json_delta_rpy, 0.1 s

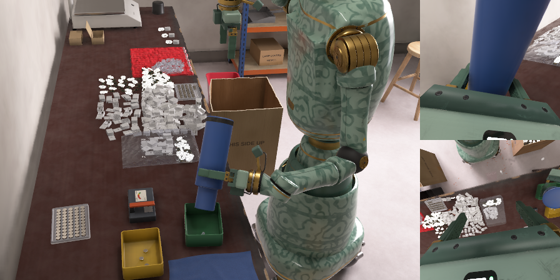R 408 52 385, 0 0 -100, 0 100 0, 110. L 521 357 145, 91 -41 0, -32 -72 -61, 72. Camera 715 1370 931, -16 -82 -55, -98 18 3

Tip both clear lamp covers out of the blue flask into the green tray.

{"left": {"position": {"x": -3.2, "y": -8.8, "z": 5.3}, "rotation": {"roll": 8.6, "pitch": -3.9, "yaw": -0.5}, "grip": 0.56}}
